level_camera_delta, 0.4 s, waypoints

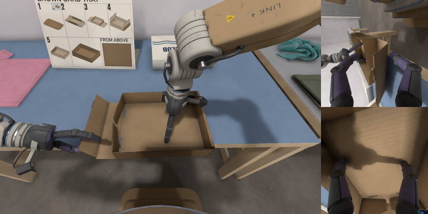R 37 420 267, -7 100 1, -22 0 -97, 126, tips 0 -75 146, 0 74 147. L -197 386 162, 89 46 4, -46 89 -1, 78, tips 0 48 146, 0 -46 147. Base. Head 0 52. Camera 1236, 0 79 62, 100 0 0

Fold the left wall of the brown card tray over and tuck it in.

R499507498499500501491t500506502i500494502 L517513497500500500501t500500500i500498500 B500500500
